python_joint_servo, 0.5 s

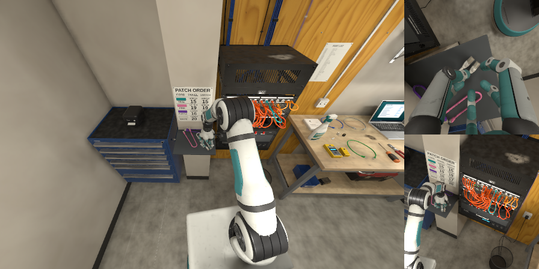R joints -4 46 89 0 44 -92, 655 44 1035, 0 0 -100, -11 99 0, 36, tips 0 -18 146, 38 -12 147, 15 22 147, -19 26 147, -23 -8 146. Torso joints 866. Base. Camera 23 175 1813, 68 -10 -73, -15 -99 0
arm.servo_j([-0.073, 0.810, 1.555, 0.001, 0.774, -1.610])
arm.gripper.move(0.036)
arm.move_thumb(0.000, -0.018, 0.146)
arm.move_index(0.038, -0.012, 0.147)
arm.move_middle(0.015, 0.022, 0.147)
arm.move_ring(-0.019, 0.026, 0.147)
arm.move_little(-0.023, -0.008, 0.146)
torso.move(0.866)
base.move(0.000, 0.000, 0.000)

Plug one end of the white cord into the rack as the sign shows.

arm.servo_j([-0.076, 0.857, 1.555, 0.001, 0.726, -1.606])
arm.move_index(0.039, -0.012, 0.147)
